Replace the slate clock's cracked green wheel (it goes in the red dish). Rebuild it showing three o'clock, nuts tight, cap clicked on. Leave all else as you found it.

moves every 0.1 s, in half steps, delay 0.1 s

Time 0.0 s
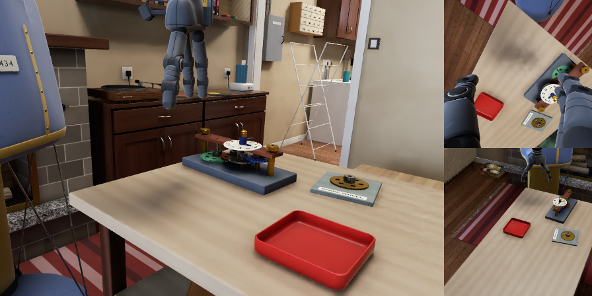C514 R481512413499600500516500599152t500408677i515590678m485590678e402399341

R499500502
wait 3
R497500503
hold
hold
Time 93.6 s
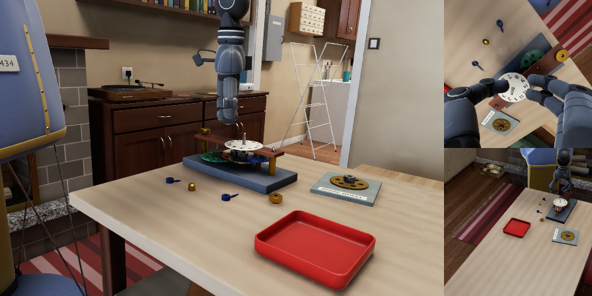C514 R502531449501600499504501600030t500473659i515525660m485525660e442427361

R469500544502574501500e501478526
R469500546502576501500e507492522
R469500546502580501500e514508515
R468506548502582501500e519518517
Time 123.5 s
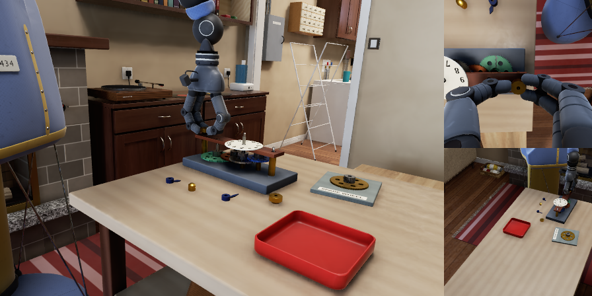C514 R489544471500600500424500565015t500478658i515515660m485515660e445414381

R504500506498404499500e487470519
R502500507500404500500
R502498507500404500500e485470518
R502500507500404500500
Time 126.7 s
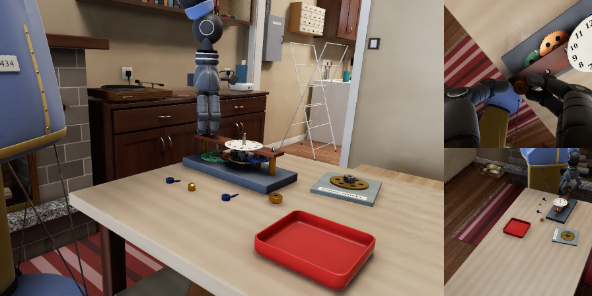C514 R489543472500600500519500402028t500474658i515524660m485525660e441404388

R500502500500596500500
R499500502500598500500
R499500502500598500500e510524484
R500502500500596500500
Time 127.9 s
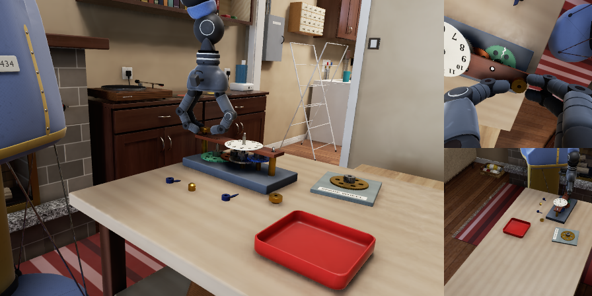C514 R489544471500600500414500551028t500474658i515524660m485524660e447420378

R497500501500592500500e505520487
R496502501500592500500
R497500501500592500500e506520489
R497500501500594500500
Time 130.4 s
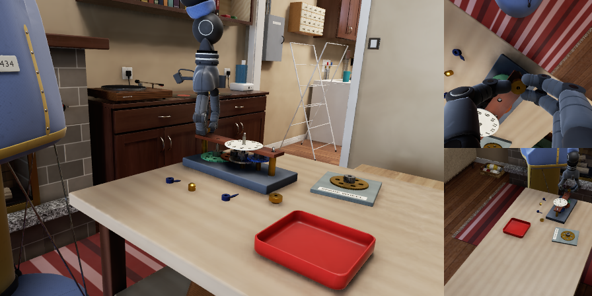C514 R489544471500600500508500600015t500478658i515516660m485515659e448423376

R501500503498410499500
R501500503498414499500
R501500503500414500500e496492501
R501500503500410500500
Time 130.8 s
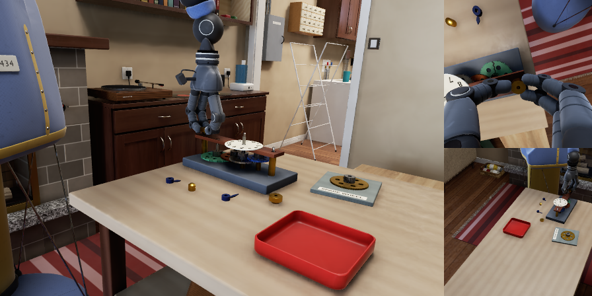C514 R489544471500600500450500587015t500478658i515516660m485515660e447418379

R502502505500406500500
R502500505498404499500e489474513
R502500505499404497500
R502500507501404498500e486470514
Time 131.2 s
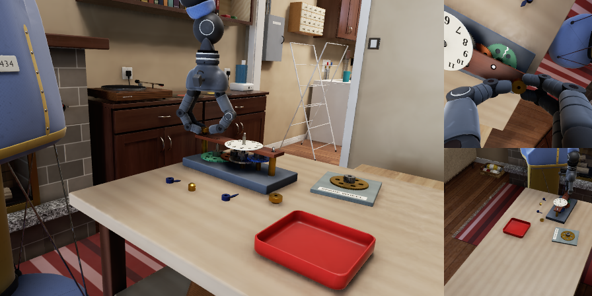C514 R489544471500600500405500532015t500479658i515516660m485515660e445415381

R502500507500404500500
R502500507498404499500
R500500506500404500500e487472519
R500500506500404500500
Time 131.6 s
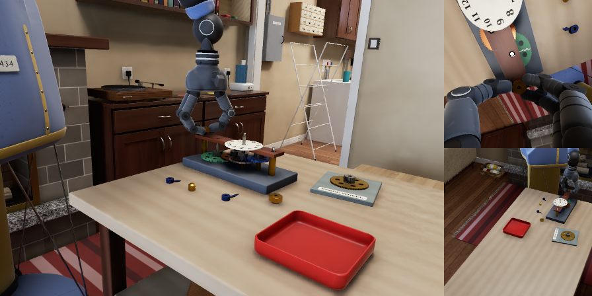C514 R489544471500600500413500451014t500479658i515517660m485516660e443409384

R500500506501406498500
R500500506501406498500e486472521
R500500506498404499500
R499500508498404499500
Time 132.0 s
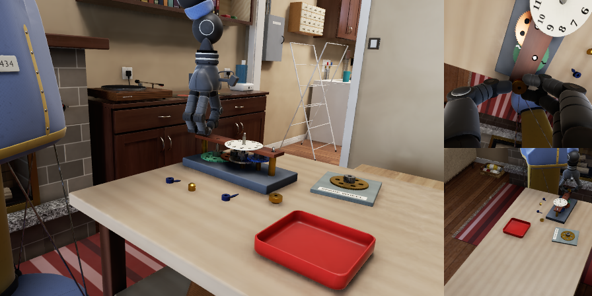C514 R489543471500600500468500405014t500479658i515517660m485516660e440403388

R498502506500404500500e484472520
R498502506500404500500
R498500506500404500500
R498500506500404500500e483472524
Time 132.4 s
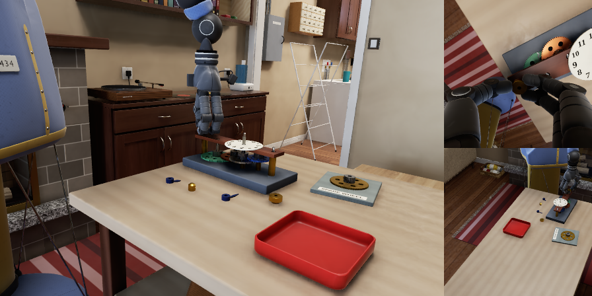C514 R489543471500600500540500409014t500480658i515517660m485516660e437397394

R498500506500404500500
R498500506500404500500
R498500506500430500500e486478521
R498498506500470500500
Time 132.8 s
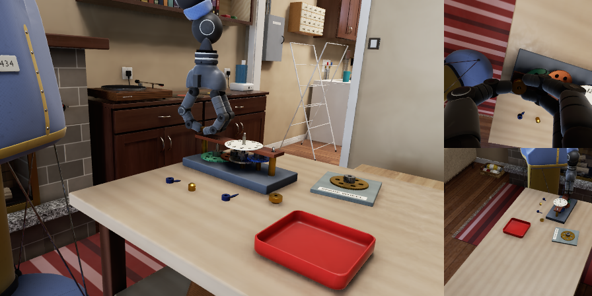C514 R488543471500600500588500452014t500480658i515516660m485516660e434392399

R498496506
R500496506
hold
R498498506
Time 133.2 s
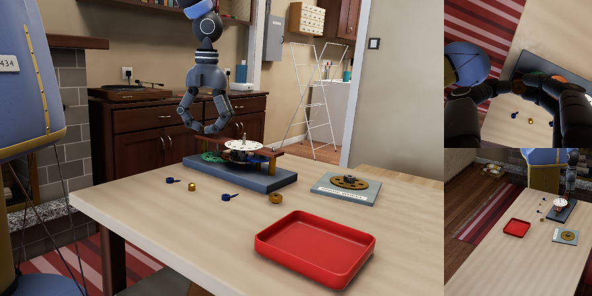C514 R489543471500600500593501464014t500479658i515516661m485516660e433390401

Ri500492495
hold
hold
R498494506
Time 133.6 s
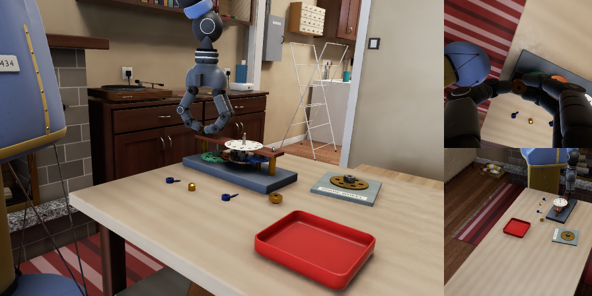C514 R489543471499600500593501464014t500479658i515516660m485516660e433390401

R498486506
R498480499500508500500
R499482485500518500500
R500494458500542500500
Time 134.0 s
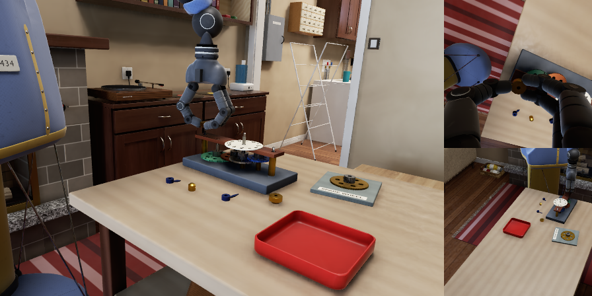C514 R488539471500600500592501460014t500479658i515516660m485515660e431389400

R503510427500570500500
R504522406500588500500e492528414
R504530399500596500500e490532414
R501534401498598499500i500494497e491538412
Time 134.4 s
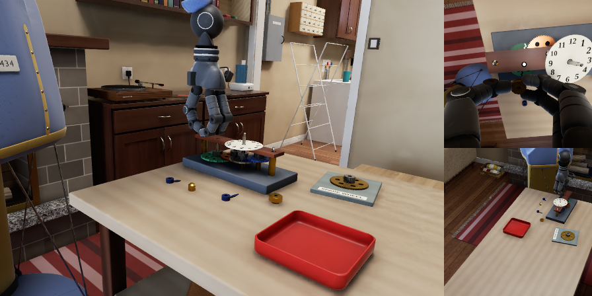C514 R489542453500600501556501417014t500479658i515516660m485515660e429392385

R501536403498598499500e490542414
R503538403500596500500e488544415
R503542403500594500500e486546419
R503546408498590499500e488548426
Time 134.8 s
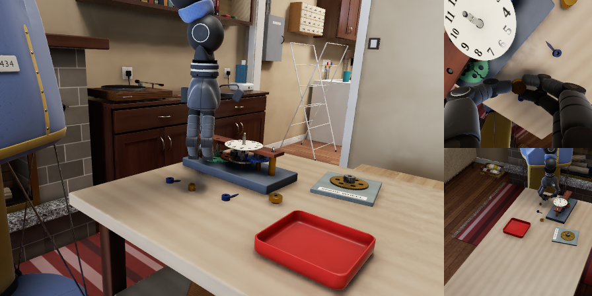C514 R490550431500600501485501401014t500479658i515516660m485515660e427402365

R502548416497582501500e490550433
R501546437498562499500e495552443
R499540461498538499500e501556449
R499530485498518499500e507552462
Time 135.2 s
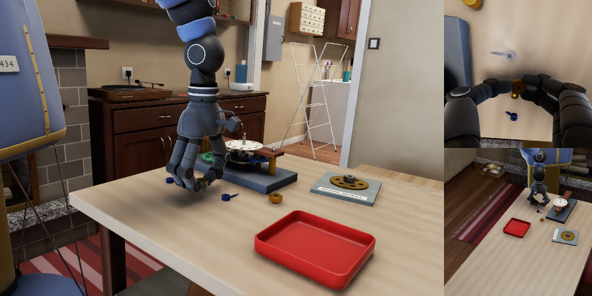C514 R490561414500600500435500424014t500479658i515516660m485515660e425414350

R499522497e506538477
R499512502e504522489
hold
hold
